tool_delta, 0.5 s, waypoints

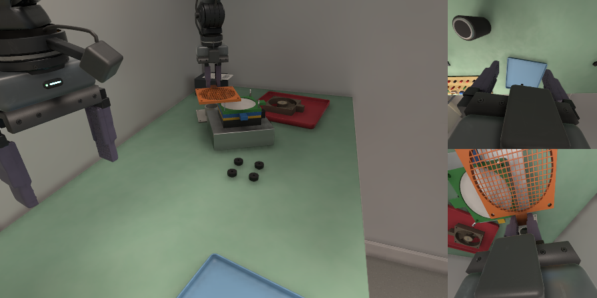R -41 279 922, 0 100 0, -98 0 -18, 21. L -186 185 280, 0 100 0, 53 0 84, 94. Base. Camera 453, -1 50 87, 100 2 0

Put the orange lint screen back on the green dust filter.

R470427506501500502479 L500500500500500500500 B500500500
